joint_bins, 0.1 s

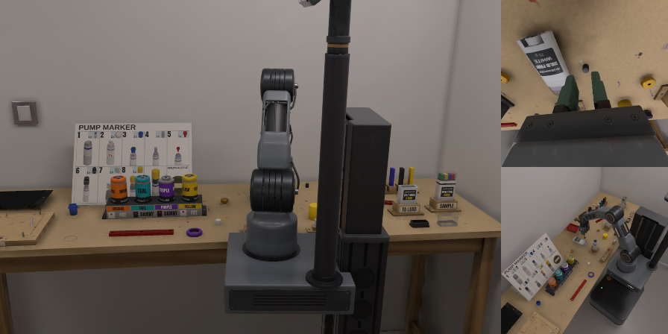R joints 95 30 101 0 48 -12, 18 -463 73, 0 0 -100, -99 -11 0, 24. Torso joints 492. Base. Camera 131 1247 647, -1 -96 -29, -100 1 1

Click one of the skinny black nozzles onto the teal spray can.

128 129 128 128 127 128 66 128 128 128 128
